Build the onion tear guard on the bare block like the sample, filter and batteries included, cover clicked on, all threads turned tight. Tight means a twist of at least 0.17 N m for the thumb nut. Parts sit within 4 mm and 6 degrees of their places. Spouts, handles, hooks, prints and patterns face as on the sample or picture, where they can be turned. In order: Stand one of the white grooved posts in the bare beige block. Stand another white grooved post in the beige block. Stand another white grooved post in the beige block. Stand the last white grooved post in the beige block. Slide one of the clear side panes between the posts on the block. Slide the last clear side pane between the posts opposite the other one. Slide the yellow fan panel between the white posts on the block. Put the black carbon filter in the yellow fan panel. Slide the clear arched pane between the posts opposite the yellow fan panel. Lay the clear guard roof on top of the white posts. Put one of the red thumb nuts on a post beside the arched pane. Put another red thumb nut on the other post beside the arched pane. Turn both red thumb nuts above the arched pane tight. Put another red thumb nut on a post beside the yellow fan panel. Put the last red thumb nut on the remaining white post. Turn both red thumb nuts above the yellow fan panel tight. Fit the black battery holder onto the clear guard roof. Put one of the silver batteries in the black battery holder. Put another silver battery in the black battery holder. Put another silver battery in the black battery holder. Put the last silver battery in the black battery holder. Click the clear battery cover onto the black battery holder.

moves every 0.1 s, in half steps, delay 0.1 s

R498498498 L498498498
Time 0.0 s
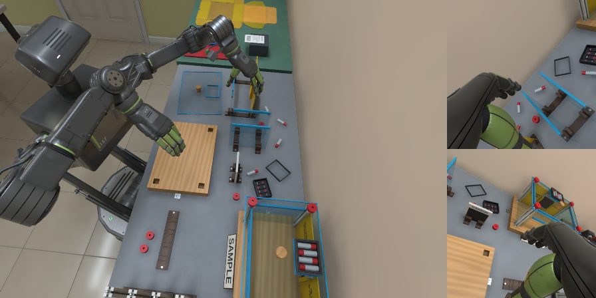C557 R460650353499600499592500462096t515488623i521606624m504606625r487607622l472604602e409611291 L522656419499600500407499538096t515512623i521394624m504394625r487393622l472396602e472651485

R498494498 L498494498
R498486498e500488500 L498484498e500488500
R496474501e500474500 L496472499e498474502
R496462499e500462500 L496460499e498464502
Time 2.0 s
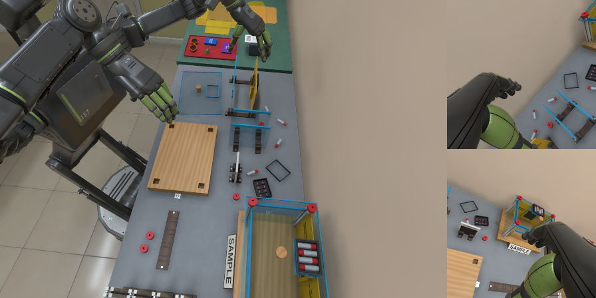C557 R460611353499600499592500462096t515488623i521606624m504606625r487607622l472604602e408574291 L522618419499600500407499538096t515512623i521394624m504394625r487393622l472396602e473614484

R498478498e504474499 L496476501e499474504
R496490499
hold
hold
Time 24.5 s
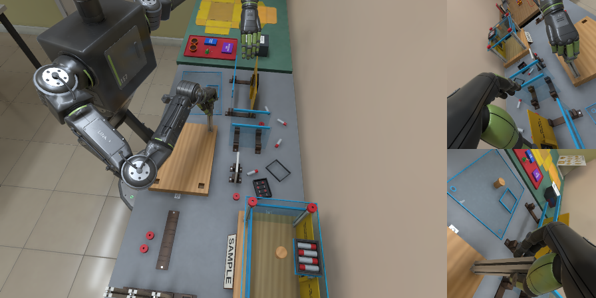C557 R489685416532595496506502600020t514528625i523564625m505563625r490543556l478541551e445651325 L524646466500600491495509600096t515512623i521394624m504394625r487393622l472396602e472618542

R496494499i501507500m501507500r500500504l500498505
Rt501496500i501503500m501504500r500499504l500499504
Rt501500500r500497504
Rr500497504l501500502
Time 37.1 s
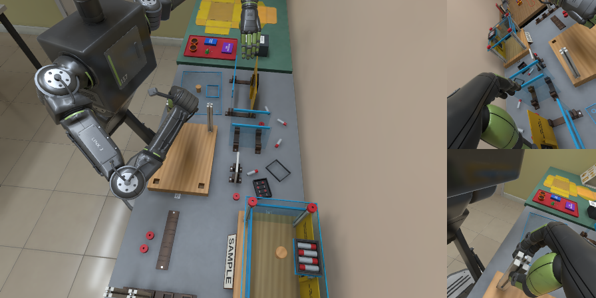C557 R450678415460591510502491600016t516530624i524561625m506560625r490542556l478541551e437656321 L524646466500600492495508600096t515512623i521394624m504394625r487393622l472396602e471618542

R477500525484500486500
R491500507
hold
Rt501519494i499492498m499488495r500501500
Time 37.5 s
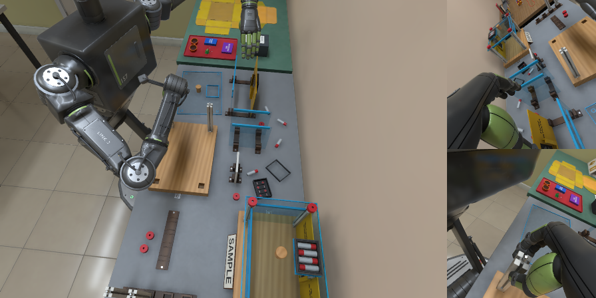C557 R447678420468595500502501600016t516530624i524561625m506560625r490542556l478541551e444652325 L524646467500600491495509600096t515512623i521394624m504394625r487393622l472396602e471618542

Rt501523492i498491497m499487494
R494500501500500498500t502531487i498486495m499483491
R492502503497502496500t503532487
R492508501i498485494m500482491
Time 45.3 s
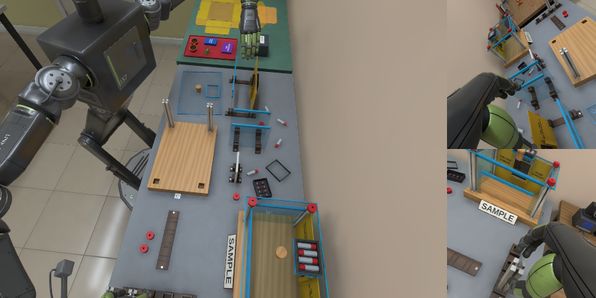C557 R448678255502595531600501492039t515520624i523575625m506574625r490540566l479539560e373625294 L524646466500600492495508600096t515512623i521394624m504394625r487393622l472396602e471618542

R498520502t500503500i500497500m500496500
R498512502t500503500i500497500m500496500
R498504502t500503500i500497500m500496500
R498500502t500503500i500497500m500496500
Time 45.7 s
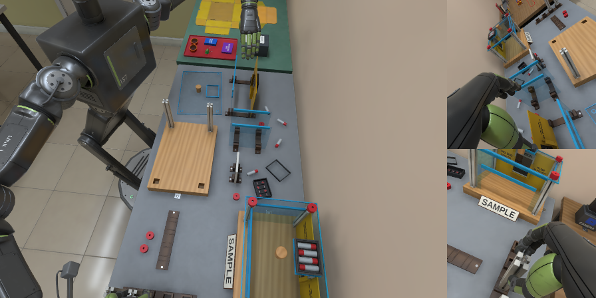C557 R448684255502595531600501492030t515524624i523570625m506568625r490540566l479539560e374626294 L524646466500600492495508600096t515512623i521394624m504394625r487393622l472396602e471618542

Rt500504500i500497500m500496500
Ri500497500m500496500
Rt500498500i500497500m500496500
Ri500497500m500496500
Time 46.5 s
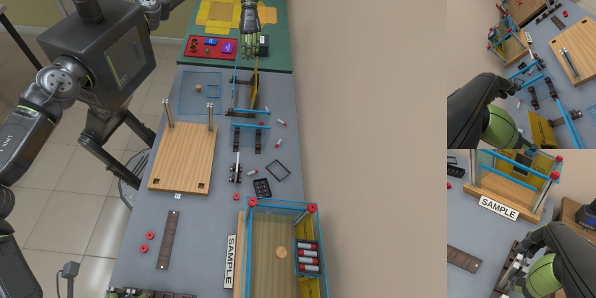C557 R448684255502595531600501492023t515524624i523565625m506559625r490540566l479539560e374627294 L524646466500600492495508600096t515512623i521394624m504394625r487393622l472396602e471618542

Rt500510498i500496499m500498498r500500498l500500499
Rt501518496i499492499m500495497r500500497l501500497
Rt501520495i499491498m499491496r500500497
Rt501516495m499489495r500500497l501501497
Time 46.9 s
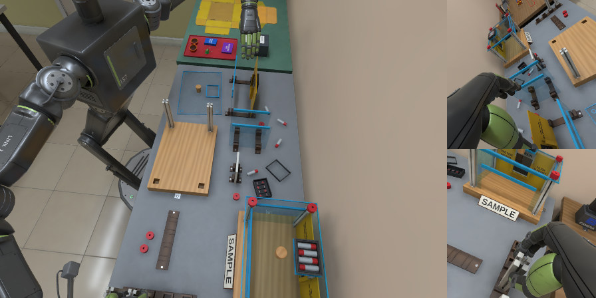C557 R448684255502595531600501492017t516529624i523562624m507560625r490540564l479539558e374627294 L524646466500600492495508600096t515512623i521394624m504394625r487393622l472396602e471618542

Rt501517495i499492498m499487495r500500497l501500497
Rr500500497l500500498
Rr500500497l500500498
Rr500500497l500500498
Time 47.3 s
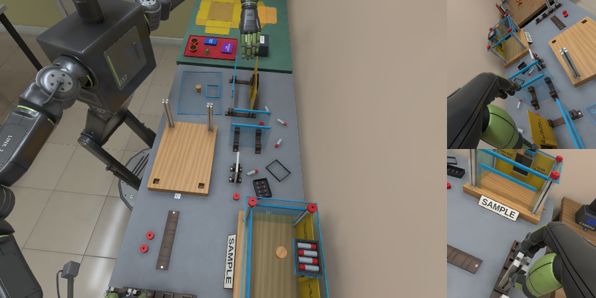C557 R448684255502595531600501492016t516528624i523561625m506559625r491540561l479539555e374627294 L524646466500600492495508600096t515512623i521394624m504394625r487393622l472396602e471618542

hold
Rr500501498l500501498
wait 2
R496498501r499501499l500501499
hold
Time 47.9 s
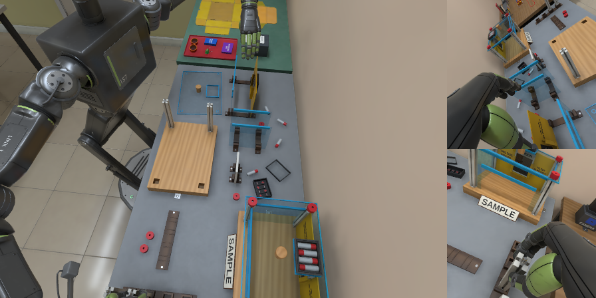C557 R448684255502595531600501492016t516528624i523561625m506559625r491541557l479540552e374627294 L524646466500600492495508600096t515512623i521394624m504394625r487393622l472396602e471618542

hold
R498498502t500518495r500502499l500501500
hold
R498486502
R498464502
R501446506500498500500
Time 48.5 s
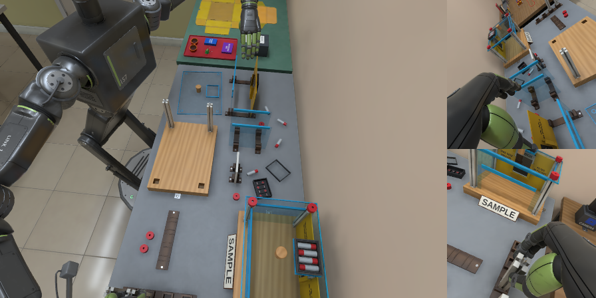C557 R447684255501595531600501492017t515528624i523560625m506559625r490543556l478542551e374626294 L524646466500600492495508600096t515512623i521394624m504394625r487393622l472396602e471618542

R502442512500494498500
R508450527499484496500
R515464548499474496500
R522476566499466494500
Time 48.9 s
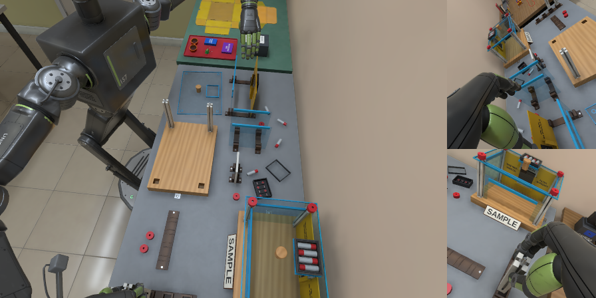C557 R448673257501595531600500497017t516528624i523560625m506559625r490543556l478542551e372624294 L524646466500600492495508600096t515512623i521394624m504394625r487393622l472396602e471618542

R522484572501464492500
R523492574501464492500
R523496576501464492500
R523496574499464494500
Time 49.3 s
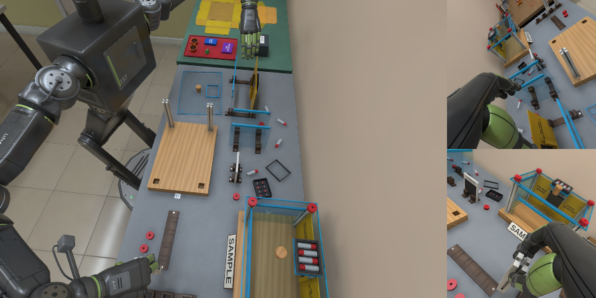C557 R453670272498595531597495523017t516528624i523560625m506559625r490543556l478542551e373624294 L524646466500600492495508600096t515512623i521394624m504394625r487393622l472396602e471618542

R523496574499462494500
R523496574499462492500
R523496574501464492500e522508497
R523496576501464492500
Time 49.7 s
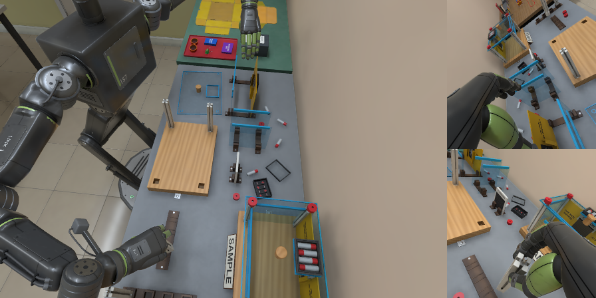C557 R459670289494596529585490552016t516528624i523560625m506559625r490543556l478542551e376627294 L524646466500600492495508600096t515512623i521394624m504394625r487393622l472396602e471618542

R525496575501464492500
R523498576499464492500
R523496574499464494500
R522496572499464494500
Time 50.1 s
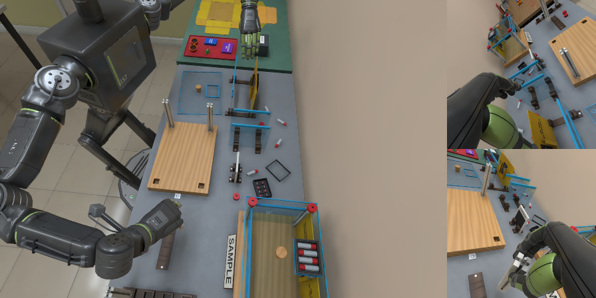C557 R464669305492596527567486573016t516528624i523560625m506559625r490543556l478542551e382629293 L524646466500600492495508600096t515512623i521394624m504394625r487393622l472396602e471618542

R525496573501462492500
R523498574501462492500t499519494i500494498m499489495
R523498574501464492500
R523498574499464492500e556516508
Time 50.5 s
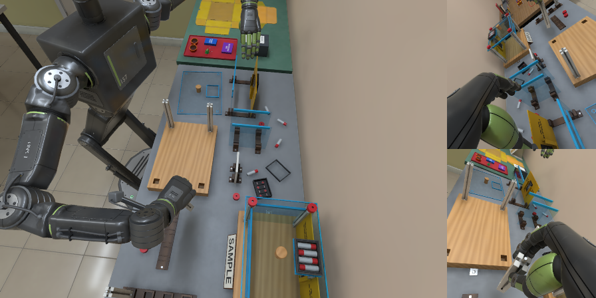C557 R469669318490596525546483587016t515528624i523560625m506559625r490543556l478542551e392634294 L524646466500600492495508600096t515512623i521394624m504394625r487393622l472396602e471618542

R523500574499464492500e558512510
R520506570499466494500
R517514564501468494500
R513520549501474494500
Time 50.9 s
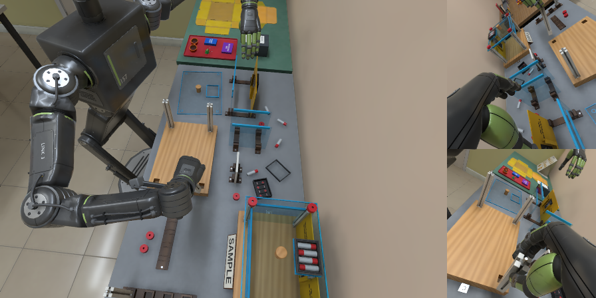C557 R474670335488597521518482597016t515528624i523560625m505559625r490543556l478542551e404638296 L524646466500600492495508600096t515512623i521394624m504394625r487393622l472396602e471618542

R508524529499482496500
R502520514500490498500
hold
hold
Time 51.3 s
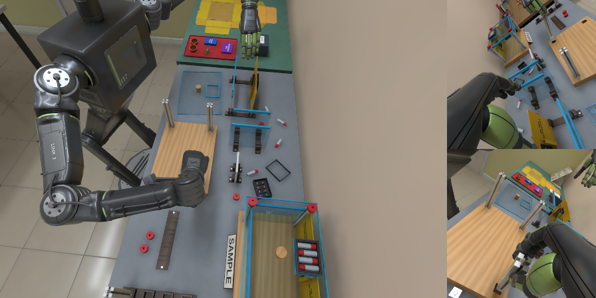C557 R476675341488597519506481598016t515528624i523560625m505559626r490543556l478542551e411641299 L524646466500600492495508600096t515512623i521394624m504394625r487393622l472396602e471618542

hold
R498498498
hold
R497500496
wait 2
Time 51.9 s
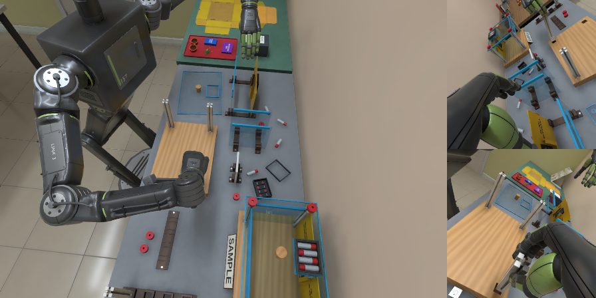C557 R476675341489597520506481598016t515528624i523560625m505559626r490543556l478542551e411642299 L524646466500600492495508600096t515512623i521394624m504394625r487393622l472396602e471618542

hold
R496504503497494496500
R495510505495488495500t501518495
R497512505497490496500
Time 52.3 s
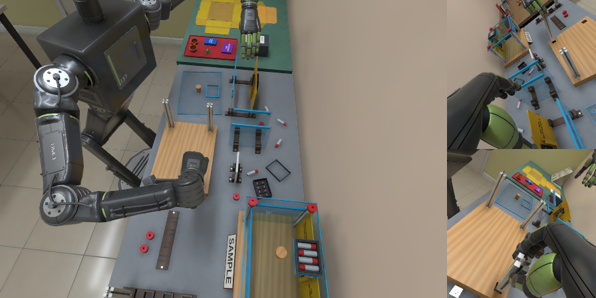C557 R476676341489598519504482598016t515528624i523560625m505559626r490543556l478542551e411642299 L524646466500600492495508600096t515512623i521394624m504394625r487393622l472396602e471618542

R498508500
R493504497
R491500493
R489498493
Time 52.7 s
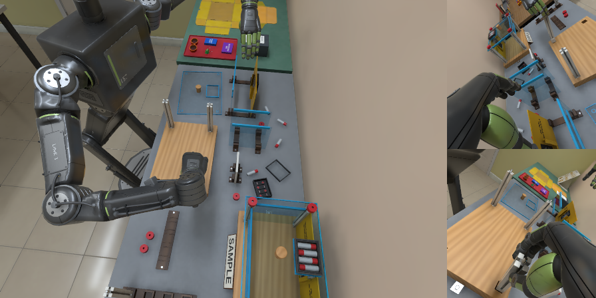C557 R476678341490598517500483598016t515528624i523560625m505559625r490543556l478542551e411643299 L524646466500600492495508600096t515512623i521394624m504394625r487393622l472396602e471618542

R493498497498500502500
R512498510490500512500
R530496528481500521500
R542496536478500527500
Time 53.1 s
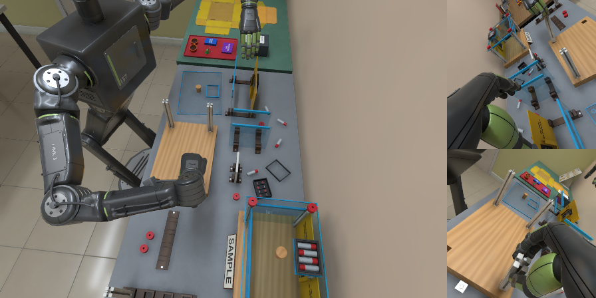C557 R476678341486598514500486599017t515528624i523560625m505559625r490543556l478542551e413642300 L524646466500600492495508600096t515512623i521394624m504394625r487393622l472396602e471618542

R542498536477500525500
R525500523486500516500
R505500507495500505500
hold
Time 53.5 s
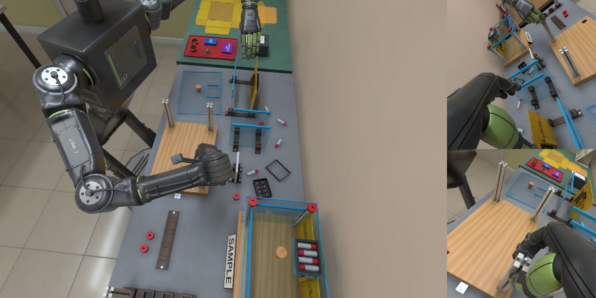C557 R483678347470595500501500600016t515528624i523560625m505559625r490543556l478542551e429641306 L524646466500600491495509600096t515512623i521394624m504394625r487393622l472396602e471618542

R493500497
hold
hold
R500500502498498502500t502527490i498489496m500485492
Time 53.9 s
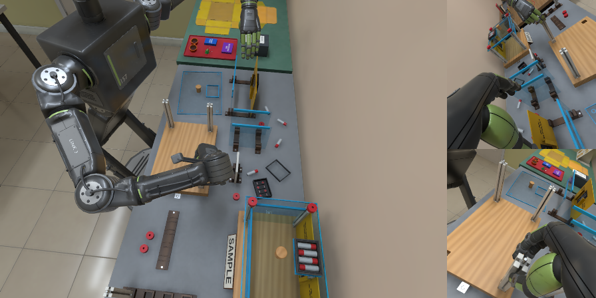C557 R483678347470595500501501600017t515528624i523560625m505559625r490543556l478542551e428641306 L524646466500600492495508600096t515512623i521394624m504394625r487393622l472396602e471617542

R503502504t503531488i498487495m500483491
R501506504498498502500t503533487i498485495m500482491
R498512502i498485494
R496514501
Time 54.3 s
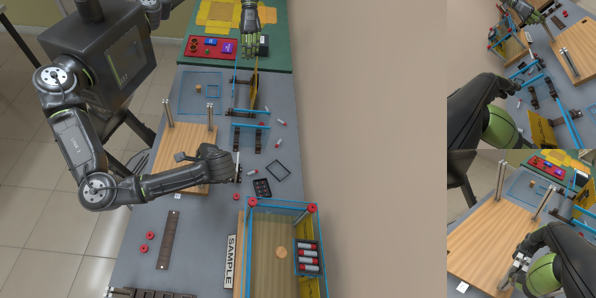C557 R484678348469595498501502600016t515528624i523560624m507558625r490543556l478542551e430641307 L524646466500600491495509600096t515512623i521394624m504394625r487393622l472396602e471618542

R496518499
R498520498
R498518498
R498518498
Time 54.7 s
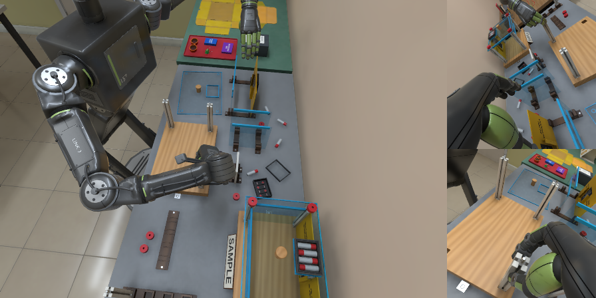C557 R484681348468595498500502600015t516528624i524559624m510558625r490543556l478542551e430642308 L524646466500600491495509600096t515512623i521394624m504394625r487393622l472396602e471618542

R496518499e502500500
R496520499t502534486i497487495m495482491
R495524497
Rt502534486m495484492
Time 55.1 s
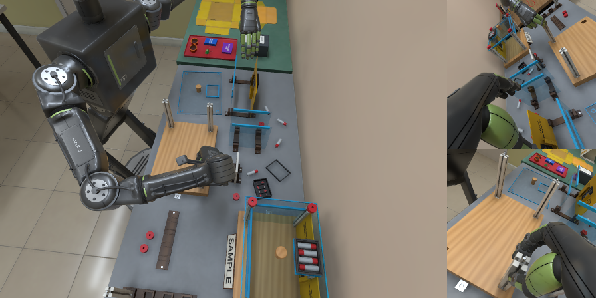C557 R484683348469595498500502600015t517528624i524559624m510558625r490543556l478542551e430642307 L524646467500600491495509600096t515512623i521394624m504394625r487393622l472396602e471618542

R493524497
hold
hold
R495516497t502526491i498490496m500487494
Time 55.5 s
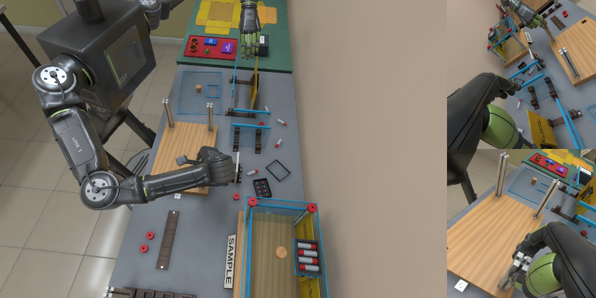C557 R484683348469595498500502600015t516529624i523559624m505558625r490543556l478542551e430642308 L524646466500600491495509600096t515512623i521394624m504394625r487393622l472396602e471618542

R495510497t500509498i499496499m500495498
R496504499t500499500i500501500m500501500
R494502499500500500500t500497500i500503500m499503500
R496500499t500496500i500505500m500505500
R496496499t499494500i500509501m500511500r500498504l501498503
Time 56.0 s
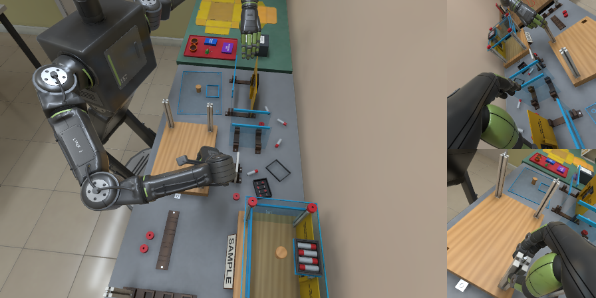C557 R484684348468595498500502600020t516526624i523561625m506560625r490543556l478542551e430642308 L524646466500600492495508600096t515512623i521394624m504394625r487393622l472396602e471618542

Rt499497500r500499504l500499503
Rt499500500m501505500r500498507l500498505
Rl500499503
Rr500499505
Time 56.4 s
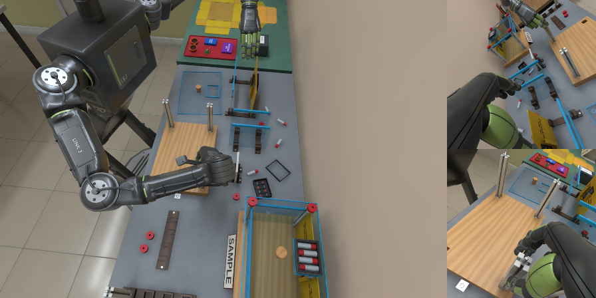C557 R484683348468595498500502600033t515522624i523570626m506570625r490541561l478540555e430642307 L524646466500600491495509600096t515512623i521394624m504394625r487393622l472396602e471618542

R498494498r500500502l501500502
R498476498r500500502
R498454498
R496434501l500500502
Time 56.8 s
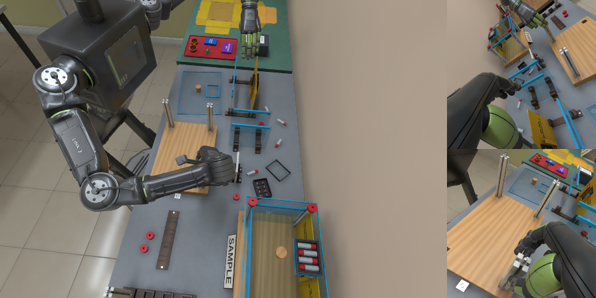C557 R484681348468595498500502600032t515523624i523570626m507570625r490540565l479540558e430641307 L524646466500600492495508600096t515512623i521394624m504394625r487393622l472396602e471618542

R496426501
R498436498
R498458498
R498478500
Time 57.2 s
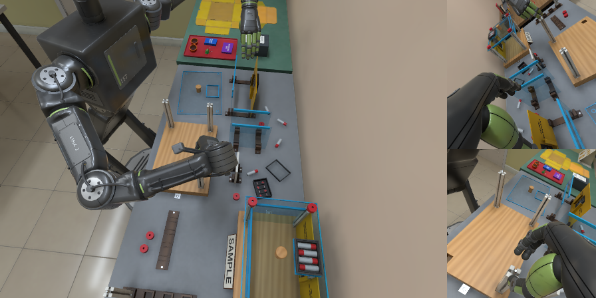C557 R484668348469595497500503600032t515523624i523570626m507570625r490540566l479540559e431636306 L524646466500600491495509600096t515512623i521394624m504394625r487393622l472396602e471618542

hold
hold
hold
B499497500
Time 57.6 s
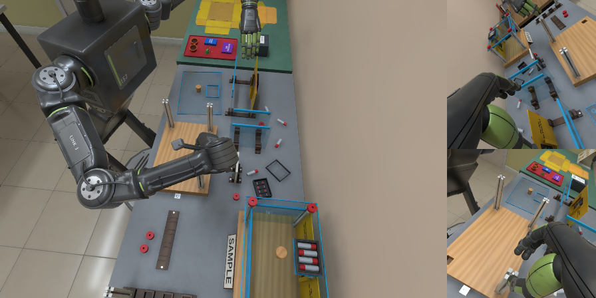C557 R484665348468595498500502600032t515523624i523570626m507570625r490540566l479540560e432635306 L524646466500600492495509600096t515512623i521394624m504394625r487393622l472396602e471618542

B495487500
B490474500
B484461499
B480452499
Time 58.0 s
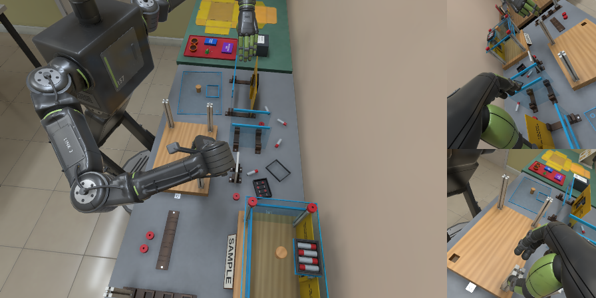C557 R479665343468595497500503600032t515523624i523570626m507570625r490540566l479540560e428635302 L520647462500600491495509599096t515512623i521394624m504394625r487393622l472396602e467618538

B478445499
B478444499
B478446499
B481452499
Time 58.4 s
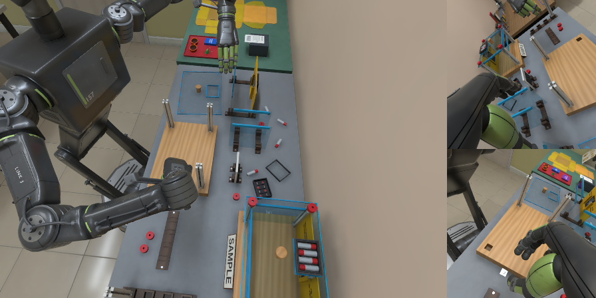C557 R462665325469595498500502600032t515523624i523570626m507570625r490540566l479540560e410635285 L502645444501600492496508600096t515512623i521394624m504394625r487393622l472396602e451618520

B485462499
B489474499
R503498506 B494487500
hold
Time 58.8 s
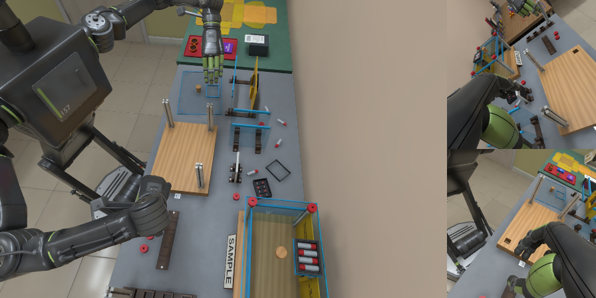C557 R449665312469595498500502600032t515523624i523570626m507570625r490540566l479540560e398635272 L490645430501600492496508600096t515512623i521394624m504394625r487393622l472396602e438618507

hold
hold
hold
hold
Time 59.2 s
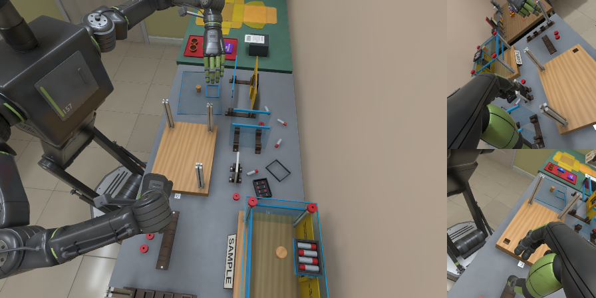C557 R450665313468595498500503600032t515523624i523570626m507570625r490540566l479540560e397635272 L491646431500600491496509600096t515512623i521394624m504394625r487393622l472396602e438618507

hold
hold
hold
R497498490500508500500t500498500i500502500m500502500
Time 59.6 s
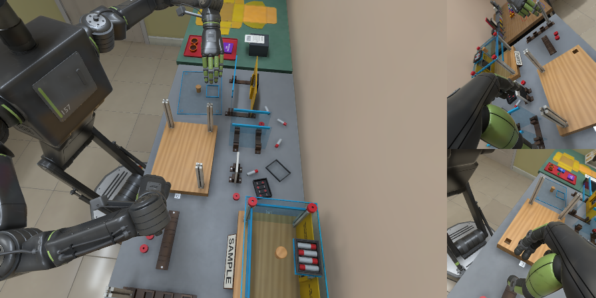C557 R449665312468595498500502600032t515523624i523570626m507570625r490540566l479540560e397635271 L490646430500600492496508600096t515512623i521394624m504394625r487393622l472396602e437618507

R493498477500518500500t500491500i500510500m500510500
R487496464500528500500
R483496454500534500500
R482496450502536498500
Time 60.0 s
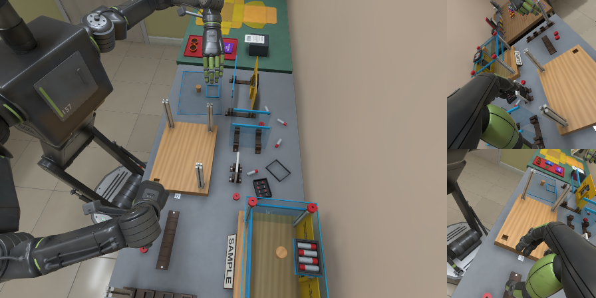C557 R448665307468595502515503599048t515515624i523579626m507579625r490540566l479540560e392635268 L490646431500600491496509600096t515512623i521394624m504394625r487393622l472396602e437618507

R485498452502538498500
R485498454500538500500
R485496452500538500500
R485496452500538500500
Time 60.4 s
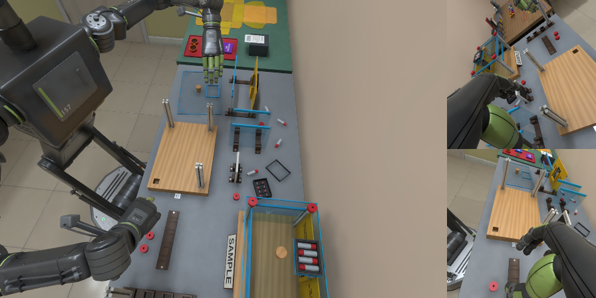C557 R445665297471595512542502591051t515514624i523580626m507580625r490540566l479540560e380635263 L490646431500600491496509600096t515512623i521394624m504394625r487393622l472396602e437618507

R485496454500536500500
R485498454500536500500
R485496452500538498500
R483496452500538498500e444484490
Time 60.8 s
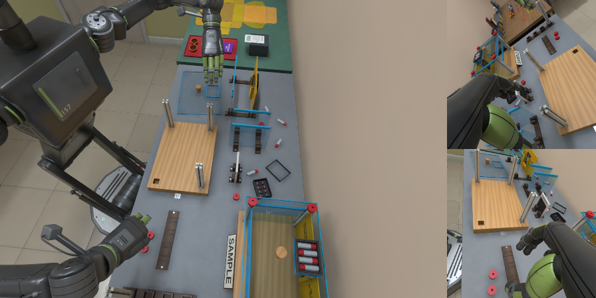C557 R442664289474595518563502578051t515514624i523580626m507580625r490540566l479540560e368633260 L490646431500600492496508600096t515512623i521394624m504394625r487393622l472396602e437618507

R483496454500538500500e446480492
R483498454500538500500
R483498454500536500500
R485496454500536500500 L498496500
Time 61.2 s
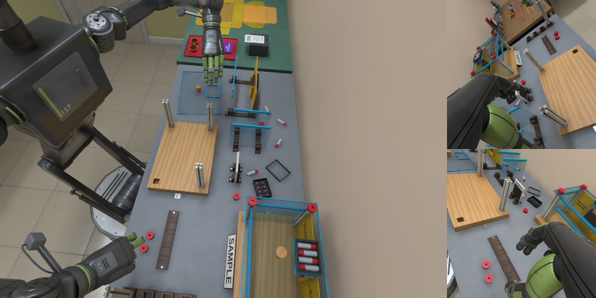C557 R439664277482595525585502553051t515514624i523580626m507580625r490540566l479540560e356630258 L490646430500600492496508600096t515512623i521394624m504394625r487393622l472396602e438618507

R485496454500538500500
R483496454500538498500
R483498456500538498500
R483500456500538500500
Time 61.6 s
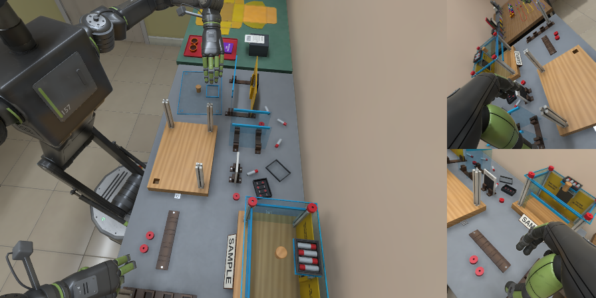C557 R436664267490595529596501528051t515514624i523580626m507580625r490540566l479540560e346626258 L490646430500600492496508600096t515512623i521394624m504394625r487393622l472396602e438618506

R485504456500536500500
R486510460500534500500
R487516468500532500500
R491520479500524498500
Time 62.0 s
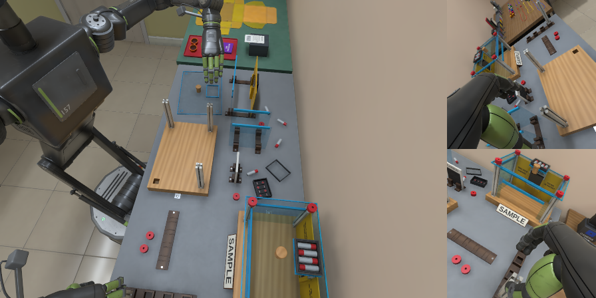C557 R434666258498595531600502501051t515514624i523580626m507580625r490540566l479540560e339623259 L490646430500600492496508600096t515512623i521394624m504394625r487393622l472396602e438618506

R492522489500514498500
R495514497500506500500
R498504500
hold
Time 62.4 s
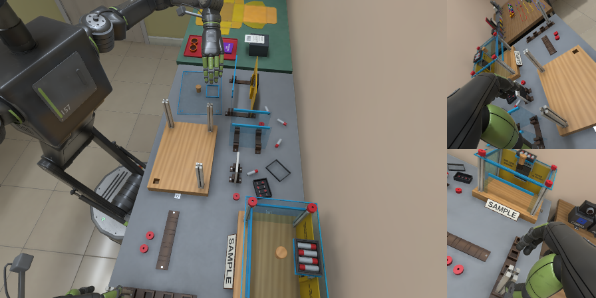C557 R433670256501595531600501492051t515514624i523580626m507580625r490540566l479540560e335622260 L490646430500600492496508600096t515512623i521394624m504394625r487393622l472396602e438618506

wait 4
R499496504
hold
hold
R498498500
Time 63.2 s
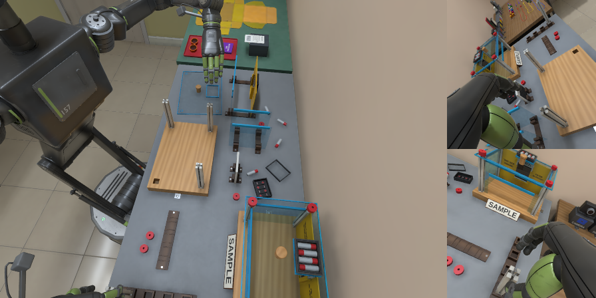C557 R433670256501595531600501492051t515514624i523580626m507580625r490540566l479540560e335622260 L490646430500600492496508600096t515512623i521394624m504394625r487393622l472396602e438618506

hold
R498506500t500506500i500495500m500495500
R498520502
R498536502i500495500m500495500
R498546502t500504500i500494500m500495500
